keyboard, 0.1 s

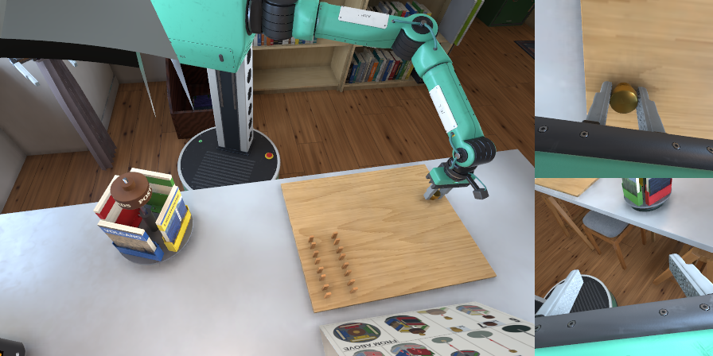R -621 532 775, 68 51 -52, -62 4 -78, 110. L 556 762 507, 0 100 1, -100 0 -10, 31. Base. Camera 790, 3 80 59, 100 -3 0

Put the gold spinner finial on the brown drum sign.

L> a1 x6
